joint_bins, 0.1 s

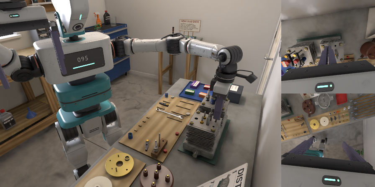R joints 151 28 -121 75 -41 107 -140, 420 -200 461, 0 0 -100, 0 -100 0, 128. L joints 98 36 -95 46 -85 95 -146, 607 378 179, 0 0 -100, 41 -91 0, 5. Torso joints 389. Base. Camera 953 -205 652, -73 46 -50, 55 83 -5

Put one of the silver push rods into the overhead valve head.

128 128 128 128 128 128 128 255 127 128 128 128 128 127 128 1 128 128 128 128
